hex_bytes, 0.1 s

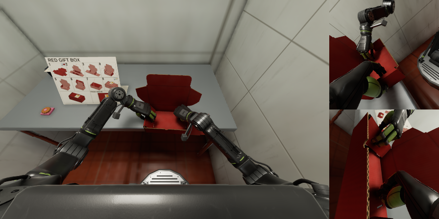R 97 579 374, 14 90 42, -78 -16 60, 0, tips 15 37 124, 23 48 124, 6 49 124, -10 43 55, -22 42 51. L -110 559 338, 4 100 1, -100 4 7, 30, tips 12 -39 124, 25 -83 125, 7 -83 125, -10 -43 54, -22 -42 51. Base. Head 0 54. Camera 1406, 0 81 59, 100 0 0

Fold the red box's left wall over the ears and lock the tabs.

8038027FD800800800FFF8008008008008008008008008008008008008008008008757FC7F9800800800DAA800800800800800800800800800800800800800800800800800800800800
